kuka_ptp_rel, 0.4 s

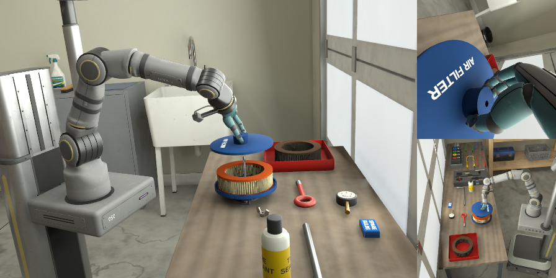R joints 11 20 25 89 37 62 -123, 497 193 178, 37 15 -91, -37 93 0, 36, tips 13 14 104, 18 63 105, 3 62 105. Torso joints 442. Base. Camera 941 -830 495, -46 85 -27, 89 45 -8

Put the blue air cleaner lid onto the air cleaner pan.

PTP_REL {A1 0.38, A2 1.41, A3 -0.16, A4 0.49, A5 0.08, A6 -1.06, A7 -1.64}
GRIP(21.0)
